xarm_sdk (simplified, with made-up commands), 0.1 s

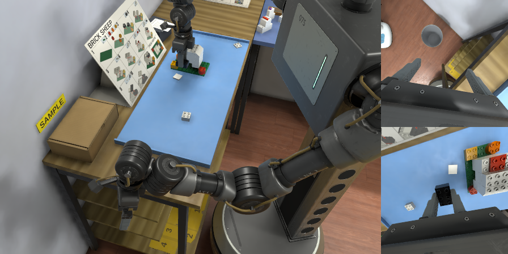R 375 -436 132, 0 0 -100, -48 -88 0, 30. L 643 162 112, 25 1 -97, 1 -100 0, 110. Base. Camera 562 614 927, -14 -65 -75, -98 18 3
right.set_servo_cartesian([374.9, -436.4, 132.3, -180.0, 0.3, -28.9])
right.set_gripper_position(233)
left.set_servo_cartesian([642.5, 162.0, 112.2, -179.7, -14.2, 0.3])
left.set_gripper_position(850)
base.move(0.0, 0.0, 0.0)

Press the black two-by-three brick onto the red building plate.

right.set_servo_cartesian([366.6, -492.4, 147.1, -180.3, 0.0, -28.4])
right.set_gripper_position(2)
left.set_servo_cartesian([642.4, 162.1, 112.0, -179.7, -14.2, 0.3])
base.move(0.1, 0.0, 0.0)
